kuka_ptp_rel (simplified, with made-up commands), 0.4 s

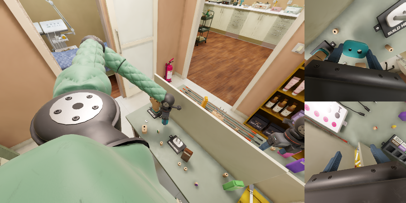R joints 96 34 -117 108 -92 66 -152, 716 -95 1082, 0 0 -100, 71 -71 0, 84. L joints 80 75 -122 123 62 -58 8, 504 431 927, 0 0 -100, -76 -65 0, 65. Torso joints 916. Base. Head 53 46. Camera 113 68 1675, 41 55 -72, 80 -60 -1

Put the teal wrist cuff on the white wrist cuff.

L: PTP_REL {A1 5.45, A2 -1.18, A3 -2.33, A4 4.30, A5 1.49, A6 -3.25, A7 -28.21}
L: GRIP(55.6)
